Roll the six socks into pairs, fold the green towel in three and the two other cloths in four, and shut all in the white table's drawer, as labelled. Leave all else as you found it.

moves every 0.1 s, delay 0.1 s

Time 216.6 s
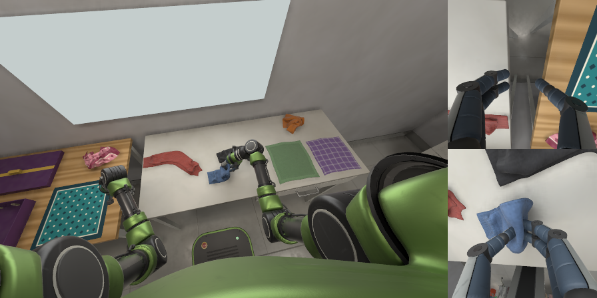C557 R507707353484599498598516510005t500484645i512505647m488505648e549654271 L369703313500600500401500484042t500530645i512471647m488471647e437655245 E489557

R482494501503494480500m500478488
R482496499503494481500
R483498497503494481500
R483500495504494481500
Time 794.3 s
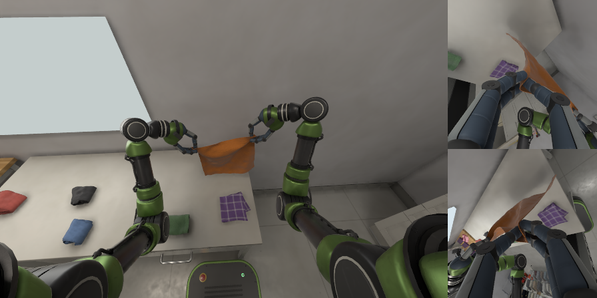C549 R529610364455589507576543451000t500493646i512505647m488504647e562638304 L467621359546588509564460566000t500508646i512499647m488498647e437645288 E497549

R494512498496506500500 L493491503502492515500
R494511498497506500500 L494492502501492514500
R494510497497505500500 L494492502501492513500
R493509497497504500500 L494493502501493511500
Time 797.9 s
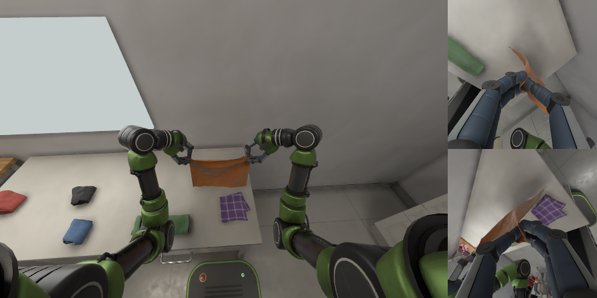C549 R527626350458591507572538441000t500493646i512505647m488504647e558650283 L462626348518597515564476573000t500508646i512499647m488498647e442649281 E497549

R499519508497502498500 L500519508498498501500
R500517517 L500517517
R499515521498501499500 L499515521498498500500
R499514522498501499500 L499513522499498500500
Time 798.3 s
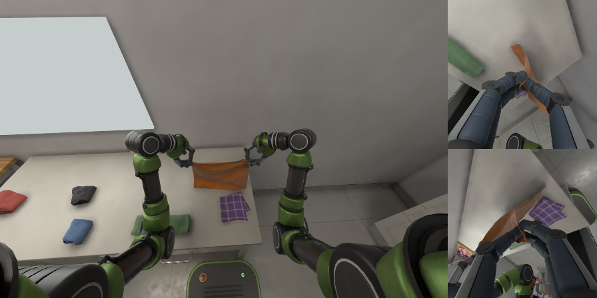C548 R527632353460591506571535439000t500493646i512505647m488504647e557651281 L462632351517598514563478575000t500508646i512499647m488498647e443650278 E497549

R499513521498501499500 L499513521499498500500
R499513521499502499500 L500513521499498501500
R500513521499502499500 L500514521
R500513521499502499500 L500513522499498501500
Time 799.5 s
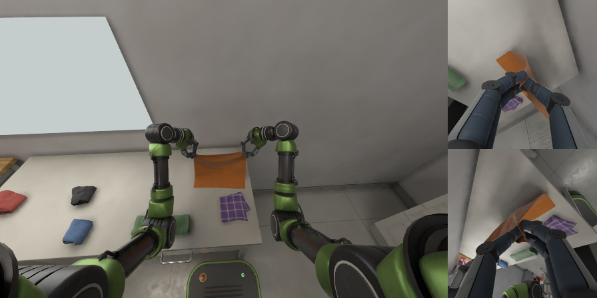C549 R526647376463593501569528434000t500493646i512505647m488503647e556646291 L461647374515598509559484579000t500508646i512499647m488498647e443646286 E497549

R500513521498501499500 L499514522499498500500
R500514521499501499500 L499514521499498500500
R500513521499502499500 L499513521498498500500
R499514521499502499500 L500513521
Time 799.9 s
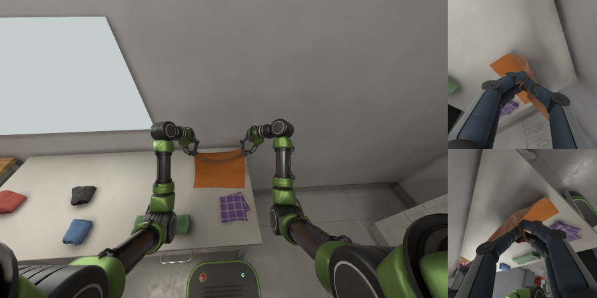C549 R526652384464593499569526432000t500493646i512505647m488503647e556644295 L461652382515599508557485581000t500508646i512499647m488498647e444644289 E497549

R499514521498502499500 L499513521499498501500
R499514521498502499500 L499514521499498501500
R500514521498502499500 L499514521499498501500
R500514521 L500515521499498500500
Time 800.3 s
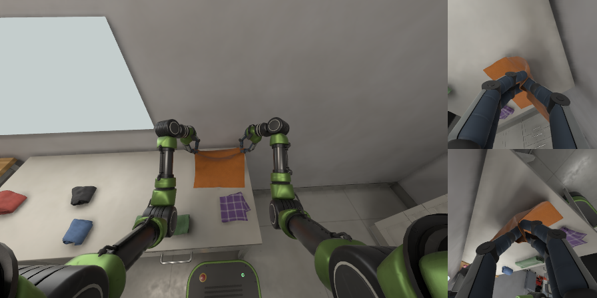C549 R526656390464593497568524430000t500493646i512505647m488503647e556642298 L461656388514599506556487582000t500508646i512499647m488498647e444642292 E497549

R499514521498502499500 L500514521499498500500
R499514521498502499500 L499515520498498500500m500512494
R499514521498502499500 L499514521498498501500
R499514521498502499500 L499514521498498501500
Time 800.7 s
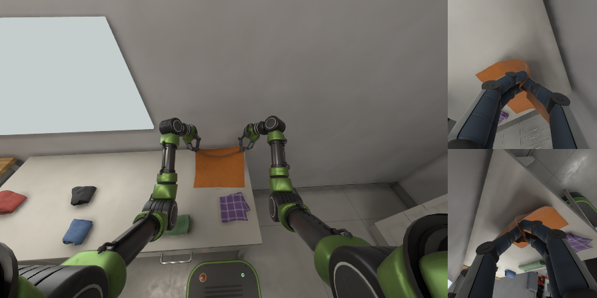C549 R526661397465594496566521428000t500493646i512505647m488503647e555638303 L461661396514599504554489584000t500508646i512499647m488498647e444639297 E497549

R499514520498502499500 L500513521499497501500
R500511516498502499500 L500511516499497500500
R500507511498502499500 L500507512499498500500
R500503506 L499504506
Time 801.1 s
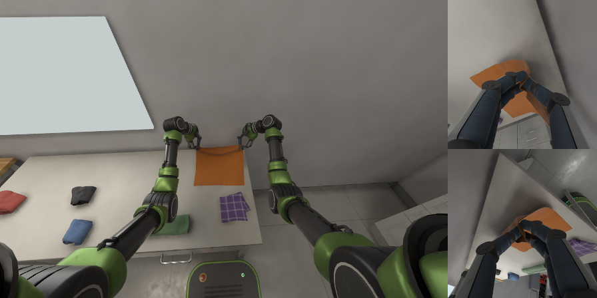C549 R526666404466594493565518426000t500493646i512505647m488503647e555633309 L461666402513599502551492586000t500508646i512499647m488498647e444634302 E497549

hold
hold
hold
hold
hold
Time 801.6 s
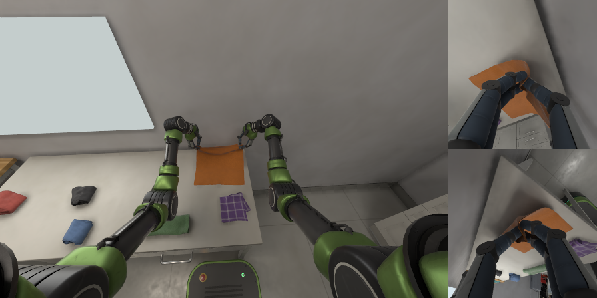C549 R526666405466594493565518426000t500493646i512505647m488503647e555632310 L460667403513599502551492586000t500508646i512499647m488498647e444634303 E497549

R500498495501500500500 L500498495502500500500
R500496490502500500500 L499496490503500499500
R500495484503500500500 L498495484505499498500
R501494480504500500500 L498493480506499497500
R501495478505499500500 L498495477507499497500
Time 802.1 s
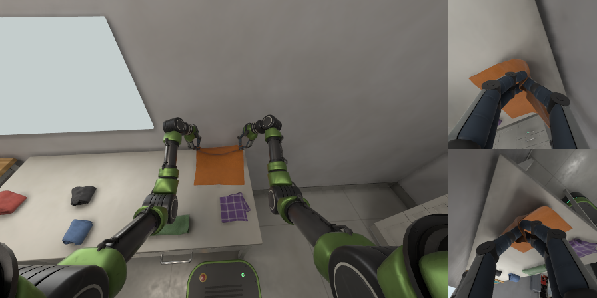C549 R526666403466594495565519426000t500493646i512505647m488503647e555635307 L460666401514599505551489585000t500508646i512499647m488498647e444636300 E497549

R501496477505499501500 L498496477507499497500
R501498477505499501500 L498499477507499498500
R501500477505500501500 L498500477507499498500
R500501477505500502500 L499502477506500498500
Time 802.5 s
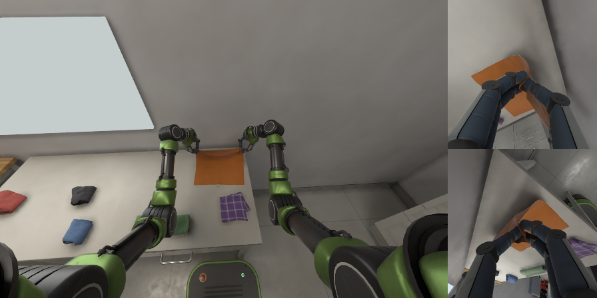C549 R526665395466594501565524428000t500493646i512505647m488503647e555642298 L460665394517598514549479585000t500508646i512499647m488498647e443645288 E497549

R500503477506500502500 L499503477506500497500
R500504477506500503500 L500504477506500497500
R501505477506500503500 L499505477506499497500
R501506477506500503500 L500506477507499497500
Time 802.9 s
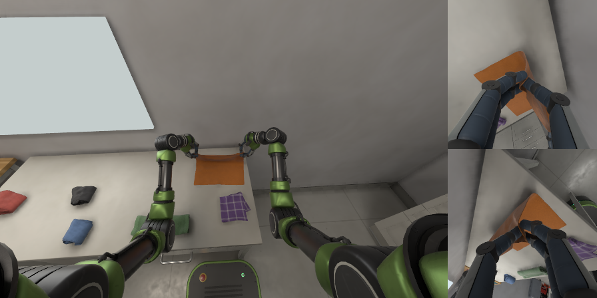C549 R526666389464593506564530429000t500493646i512505647m488503647e555646291 L459665387519596520548473583000t500508646i512499647m488498647e443649281 E497549

R501507477507500503500 L499507478507499497500
R500508478508500504500 L499508478508499497500
R500509479508500504500 L499509479508499497500
R500510480508500504500 L499511479509499497500
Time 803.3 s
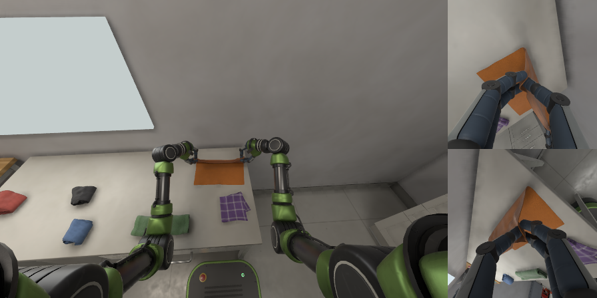C549 R526668382460591514563538432000t500493646i512505647m488503647e556651280 L459668381522593528546465581000t500508646i512499647m488498647e443653270 E497549

R500511480508500504500 L499512480509499496500
R501513481508500505500 L499513481509499496500
R501514481508500505500 L499514482509499496500
R501515482508501505500 L499515483509499496500
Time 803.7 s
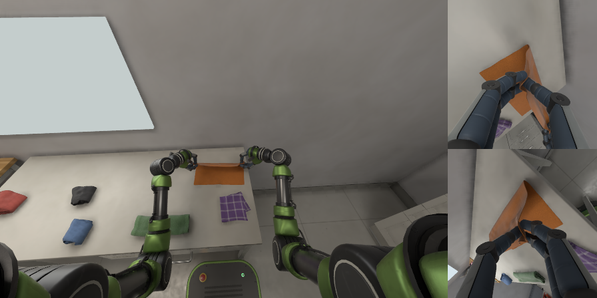C549 R526671376456587522561547436000t500493646i512505647m488503647e556655270 L459672375526589538544455578000t500508646i512499647m488498647e443656258 E497549

R500516483508501505500 L499516484509499496500
R500517485508501505500 L499517485509499496500
R500518486508501504500 L499518486509499497500
R500519487508501504500 L499519487508499497500
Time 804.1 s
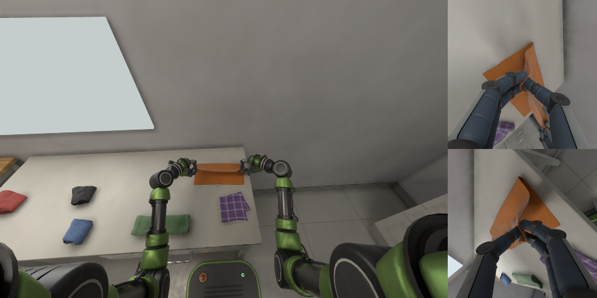C548 R526677371451581531557557441000t500493646i512505647m488503647e555657257 L459677369530583548540444572000t500508646i512499647m488498647e444658244 E497549

R500519488507501504500 L499520488508498497500
R500520489506501504500 L499520489507498497500
R500520491506500503500 L499521490507498497500
R500521492505501503500 L500521492506499498500
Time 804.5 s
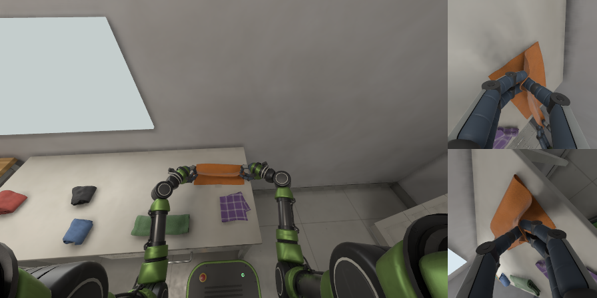C548 R526683368448577537554563445000t500493646i512505647m488503647e555658251 L459683366531578555537437568000t500508646i512499647m488498647e444658238 E497549

R500520493505501502500 L500520493505499498500
R500517494504501502500 L500517495504500498500
R501512496 L500512496
L500507498502500499500
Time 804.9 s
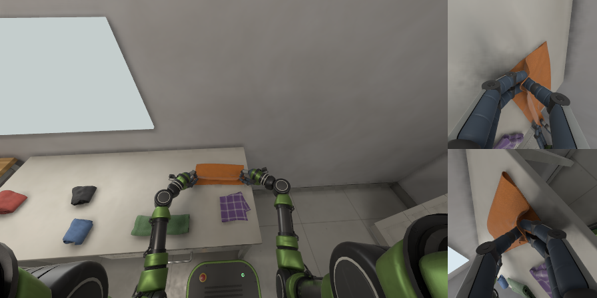C548 R526690366446573542552568448000t500493646i512505647m488503647e554658247 L459690364532574560535432565000t500508646i512499647m488498647e445657234 E497549

R500503499 L500503498
hold
R500500499
hold
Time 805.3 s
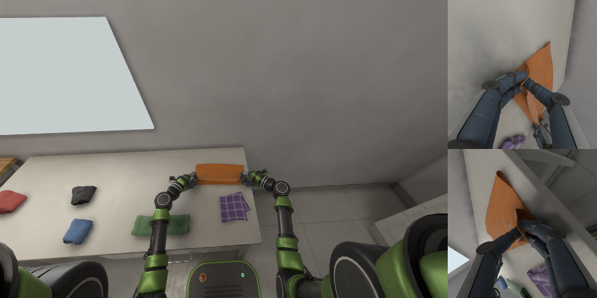C548 R526692365446572543551569449000t500493646i512505647m488504647e554658247 L459692364533572561534431564000t500508646i512499647m488498647e445657233 E497549

hold
R500498498500500499500t500513494i500491496m500490495 L500498498499500501500t500488494i500508496m500510495
R500498497499500498500t500502497i500501498m500500498 L500498497498500501500t500498497i500497498m500499498
R500497496498500498500t500490499i500511499m500512499 L500497496497500502500t500509499i500488499m500488499
R501497495498500498500t500486500i500515500m500516500 L500498495497500502500t500513500i500482500m500484500
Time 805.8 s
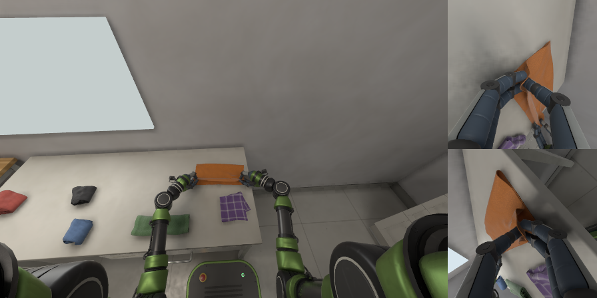C548 R526691365447574542552567448000t500492645i512507646m488506647e554658246 L459691363532574559535432565000t500509644i512496646m488495646e445657233 E497549

R501497495498500498500t500485501i500515501m500516500 L500497495497500502500t500514501i500481501m500482500
R500498495498500497500t500492500i500508500m500509500 L500498496497500501500t500508501i500489501m500490500
R500498497i500503500 L499498497498500501500t500502500i500496500
hold
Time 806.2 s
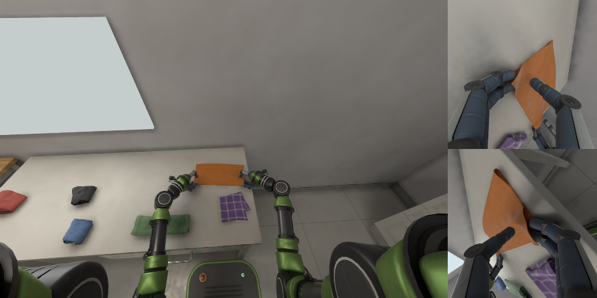C548 R526691363449576540554565446024t500479645i512520646m488520647e554658246 L459691362531576557536435567025t500522645i512480647m488480646e445657233 E497549

R500499499
L500499499
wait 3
R500499498497500497500 L501499498497500502500
R500499497495501494500 L501499497493500504500
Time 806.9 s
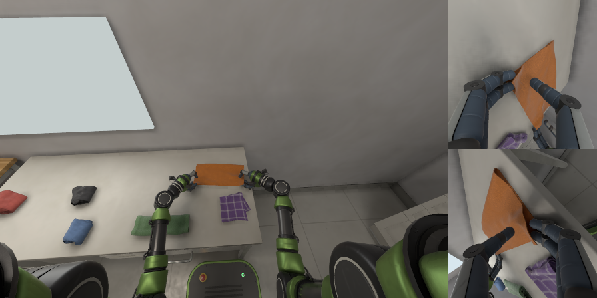C548 R526691363449576540554564446025t500479645i512520646m488520647e554658246 L459691362531577557536436567024t500521645i512480646m488480646e445657233 E497549

R500498495492501490500 L500498495489500506500
R500498493490501488500 L500498494486500507500
R500498491488501486500 L499498492484500509500
R500498490488501485500 L499498491483500509500
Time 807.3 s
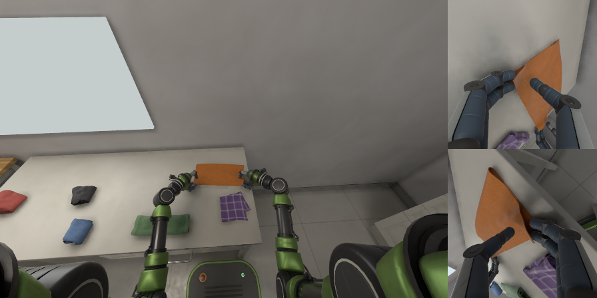C548 R526691361458585533560553440025t500478645i512520646m488520646e554658247 L459691360525585547540447574024t500521645i512480646m488480646e444658236 E497549

R500498488488501485500 L499498489483500509500
R501497487488501485500 L499497487483500509500
R501493488489501486500 L499493488484500509500
R502489490490501488500 L498489489486499508500
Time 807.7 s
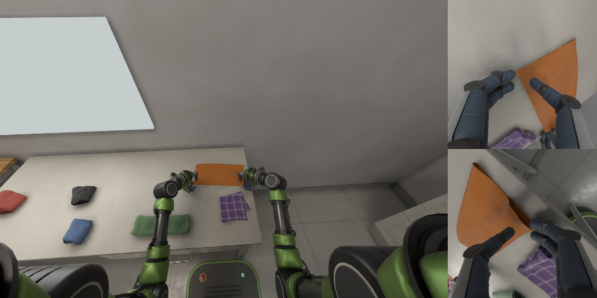C548 R527691358472593522566536434025t500478645i512520646m488520646e554658248 L458691357517593531545464582024t500521645i512480646m488480646e444658240 E497549

R502484493493501492500 L498484493490499505500
R502481495495500495500 L498482495494500503500
R502479497 L499479498
R502478499499500498500 L499479499
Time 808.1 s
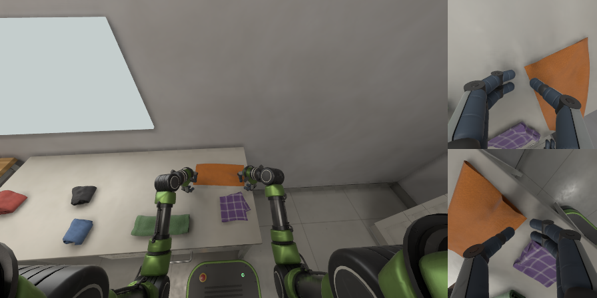C548 R528686355483598513569521431025t500478645i512520646m488520646e554658253 L457686354510598519546479586024t500521645i512480646m488480646e444658245 E497549

R501479501 L499479501499500501500
R501480504 L498479503
R501481507 L499480507
R501481510 L499481509
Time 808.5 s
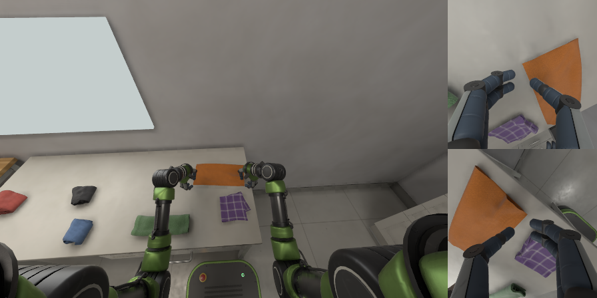C548 R528679356485598513569520431025t500478645i512520646m488520646e554657256 L457679355509598518547480586024t500521645i512480646m488480646e444657249 E497549

R501482511 L499483511
R500483512 L499483512
R500487510 L499487510
R500490508 L499490508
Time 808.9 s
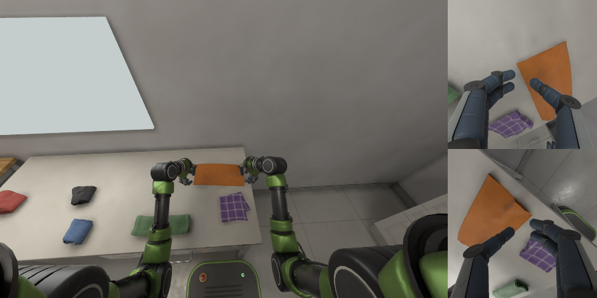C548 R528673360485598512569520431025t500478645i512520646m488520646e553656262 L457673358509598518547480586024t500521645i512480646m488480646e444657255 E497549

hold
hold
hold
hold
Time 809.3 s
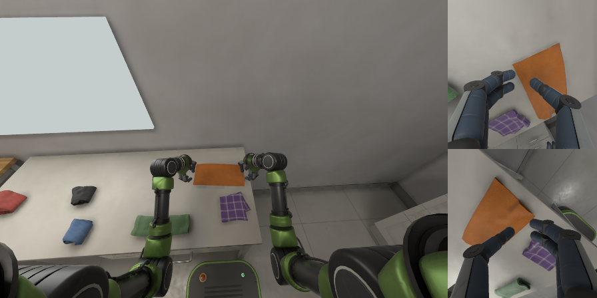C549 R528672361485598513569520431025t500478645i512520646m488520646e553656263 L456672360509598517547480586024t500521645i512480646m488480646e444656256 E497549

R496499505500497499500t500491500i500509500m500509500 L503499499499501500500t500509500i500491500m500491500
R492500511499495498500 L506499500499503501500t500511500i500489500m500489500
R487500518499492497500 L510500500498505502500
R485501521498490496500i500503500m500503500 L512501501497506503500
R483501523498489496500 L514501501496507503500
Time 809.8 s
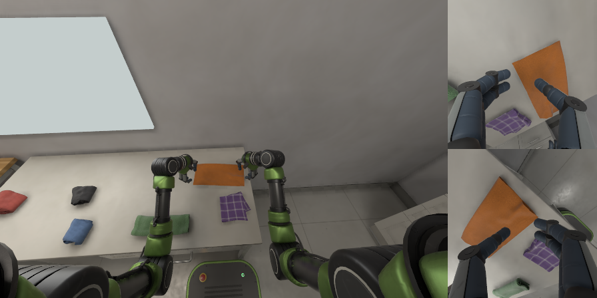C548 R526672364486598511573518434040t500470645i512528647m488528647e553655268 L458672360509598516549482585042t500530645i512471646m488471646e444656258 E497549

R482501523498489496500 L515502500496507503500
R482502523498489496500 L516503500496507503500
R482503521498489496500 L516503500496507503500
R482504520498489496500 L516503501496507503500
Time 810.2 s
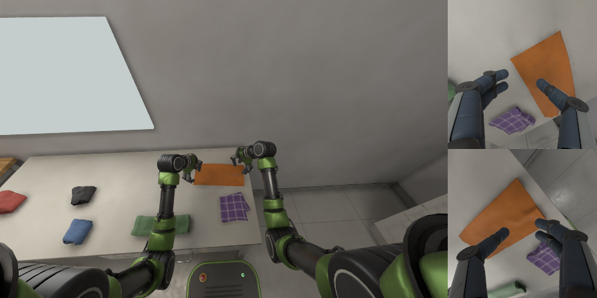C549 R521673372489599507581513443042t500470645i512529647m488529647e550652278 L463673360506599511556487582046t500532645i512469646m488469646e445655261 E497549

R482504519499489496500 L517504500496508503500
R481504518499488495500 L517505500496508503500
R482505517499488495500 L518506501496507502500
R482505515498488495500 L518506501496507502500
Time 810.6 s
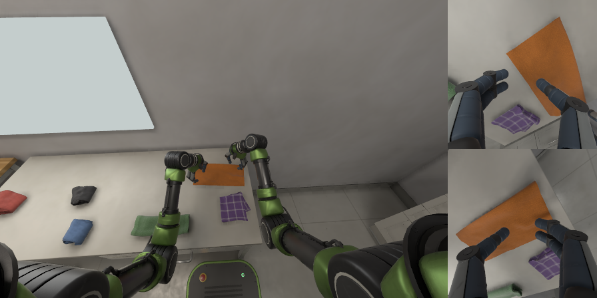C549 R514675379495600503589506455042t500470645i512529647m488529647e546647290 L469674361503600505564494576046t500532645i512469646m488469646e447654266 E497549

R482506514498489496500 L518507501496507503500
R482506512498489496500 L518506501496507503500
R482507511498489496500 L518507500497507503500
R481507510499490497500 L520507501498507502500
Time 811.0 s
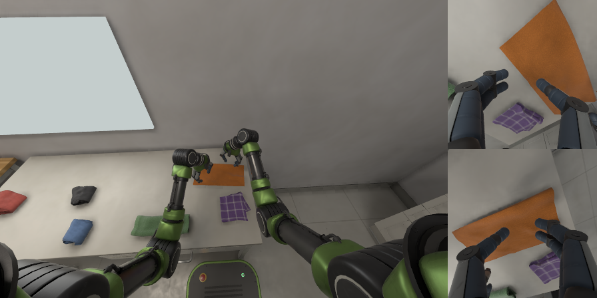C549 R509677384499600500594501466042t500470645i512529647m488529647e544643296 L474677361500600501570499572046t500532645i512469646m488469646e449653269 E497549

R481508509500491498500 L522508501499507501500
R479510508500491500500 L524511502499506500500
R478512508500492500500 L526513502500506500500
R478515507500492500500 L526514503500506500500
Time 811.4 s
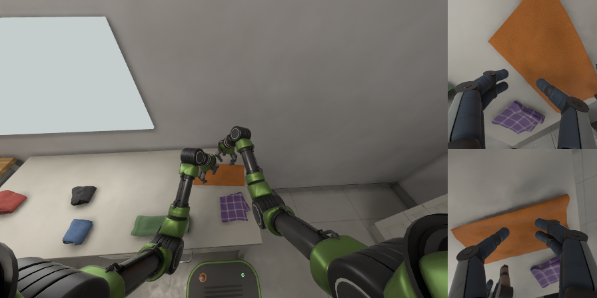C549 R503679387502600499597498477042t500470645i512529647m488529647e540639301 L481680362498600499575502566046t500532645i512469646m488469646e451652271 E497549

R479516506501492500500 L525516504500506500500
R482517504501492500500 L522517503500506499500
R486518503501492501500 L518519502501506499500
R490520502500494501500 L512520501501505499500
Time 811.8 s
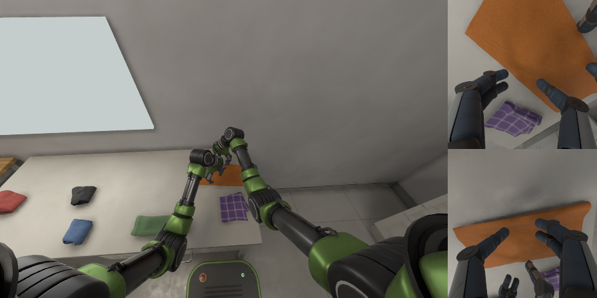C549 R495686390502600500599498487042t500470645i512529647m488529647e536635305 L490686363498600498580502560046t500532645i512469646m488469646e454651273 E497549

R495521501500495500500 L506521500
R498518500 L502519500500502500500
R500514499 L501515499
R500508499
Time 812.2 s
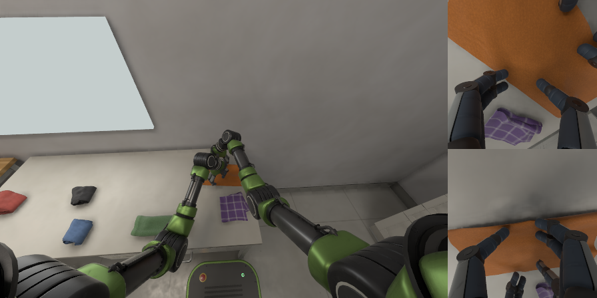C549 R493692391502600500600498493042t500470645i512528646m488529647e535633307 L492693363498600499582502557046t500532645i512469646m488469646e454652273 E497549

hold
hold
Rt500500501
hold
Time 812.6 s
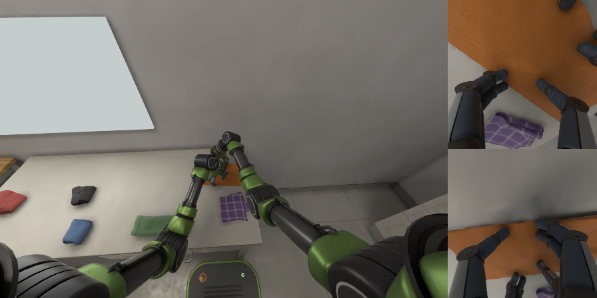C549 R493694391502600500600498493041t500470645i512529646m488529647e535633307 L492694364499600499582502557046t500532645i512469646m488469646e454652273 E497549

hold
Rt500505500i500495500m500495500 Lt500496500i500504500m500505500
R501502498 L500501499
Rt500505500m500495500 Lt500496500i500504500
Rt500505500i500495500m500495500 Lt500496500i500504500m500505500
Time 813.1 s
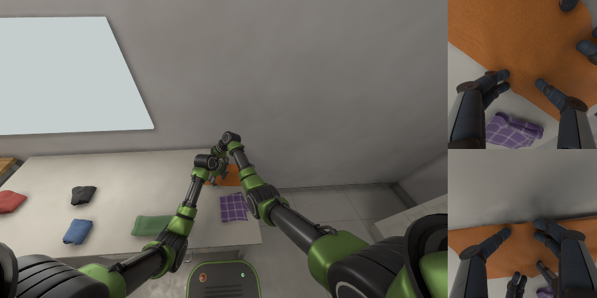C549 R493694391502600500600498493034t500474645i512524646m488525647e535633307 L492694364499600499582502557039t500529645i512472646m488473646e454652273 E497549

Rt500505500i500495500m500495500 Lt500496500i500504500
Rt500505500m500495500 Lt500496500i500504500m500504500
Rt500505500i500495500m500495500 Lt500496500i500504500m500504500
R501501499t500504500i500495500m500495500 Lt500496500i500504500m500504500
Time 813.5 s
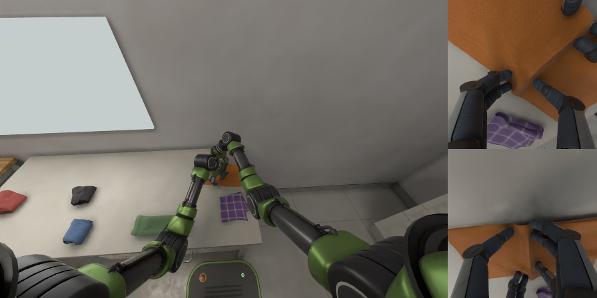C549 R493694391502600500600498493023t500479645i512519646m488520647e535633307 L492694364499600499582502557031t500525645i512476646m488477646e454652273 E497549

Rt500504500i500495500m500495500 Lt500496500i500504500m500504500
R501501499500500500500t500504500i500495500m500495500 Lt500496500i500504500m500504500
Rt500504500i500495500m500495500 Lt500496500i500504500m500504500
Rt500504500i500495500m500495500 Lt500495500i500504500m500504500
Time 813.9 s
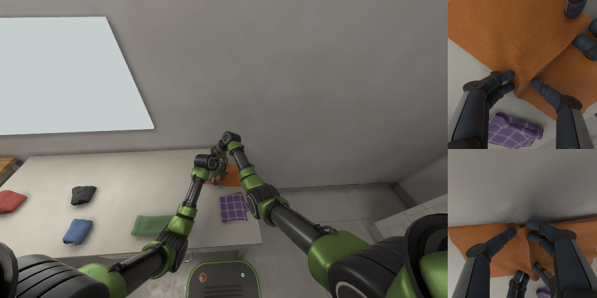C549 R493694391502600500600498493016t500482645i512515647m488516647e535633307 L492694364498600499582502557024t500522645i512480646m488481646e454652273 E497549

Rt500505500i500495500m500494500 Lt500495500i500504500m500504500
Rt500505500i500495500m500494500 Lt500495500i500504500m500504500
Rt500505500i500495500m500494500 Lt500495500i500504500m500504500
Rt500505500i500494500m500494500 Lt500494500i500504501m500504501
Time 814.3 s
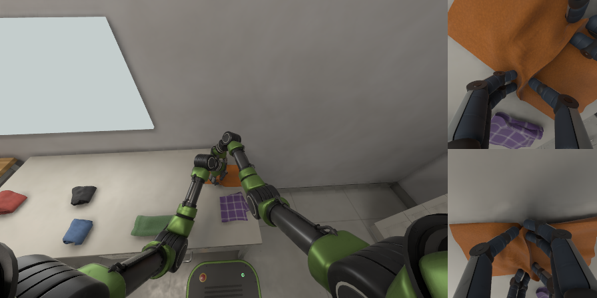C549 R493694391502600500600498493007t500486646i512510647m488511647e535633307 L492694364499600499582502557017t500518646i512484646m488485646e454652273 E497549

Rt500505500i500494500m500493500 Li500504500m500504500
Rt500501499i500494499m500498499 Lt500494499i500504500m500505500
Rt500501499i500493499 Lt500493499i500505500m500506500
Rt500506498i500495498m500494498 Lt500498499i500505500m500505500
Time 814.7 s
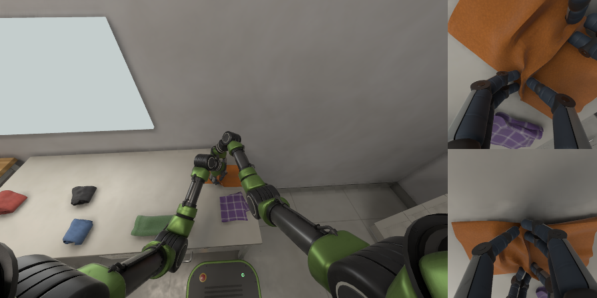C548 R493694391502600500600498493003t500487646i512506648m488509648e535633307 L492694364499600499582502557009t500515646i512488646m488490647e454652273 E497549

R500502500t500510497i500494497m500491497 Li500505500m500505500
Rt500511496i500494496m500490497 Li500505500m500506500
Li500505500m500506500
Li500505500m500506500
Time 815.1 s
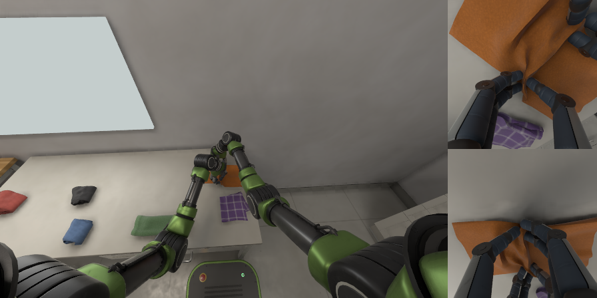C548 R493694391502600500600498493001t500489646i512505647m488508647e535633307 L492694364498600499582502557004t500516646i512493647m488495647e454652273 E497549

Li500505500
Li500501500m500502499
Lt500493498i500503499m500504498
Lt500489496i500505497m500506496
Lm500507497
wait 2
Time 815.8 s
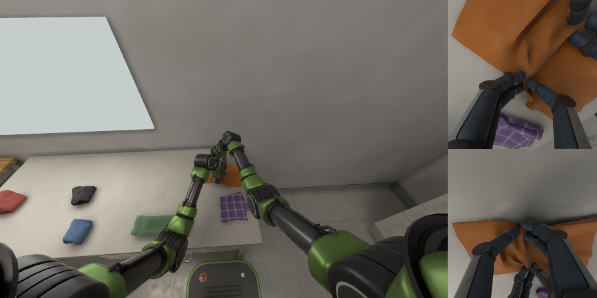C548 R493694391502600499600498493001t500489646i512506647m488508647e535633307 L492694364498600499582502557000t500515646i512497646m488499647e454652273 E497549

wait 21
R500497499t500513495i500490496m500489496 L500497498t500487495i500507497m500509496
R500493499t500514494i500489495m500488495 L500492498t500485494i500509496m500510495
R500486500i500488495m500488495 L500486498
R500481500 L500480499
R500477500 L500477499
